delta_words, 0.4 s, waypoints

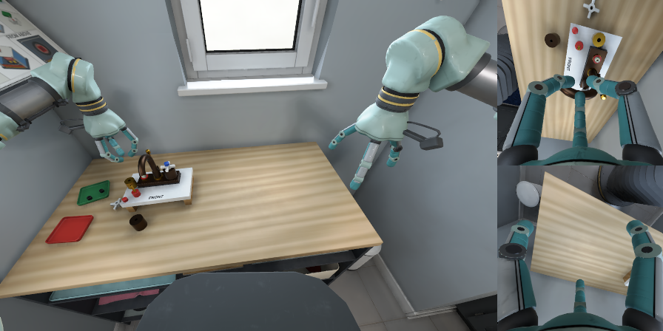R 277 306 333, 0 100 0, -100 0 -1, 142, tips 0 -82 147, 71 41 147, -71 41 147. L -401 375 444, 2 100 -2, -79 3 62, 22, tips 0 20 146, 16 -9 145, -16 -10 145. Base. Camera 628, 0 69 72, 100 0 0

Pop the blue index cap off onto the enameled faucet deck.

R right 0 L right 36 up 6 away 26 cw 53 open 4t500502501i502498501m498498501 B500500500
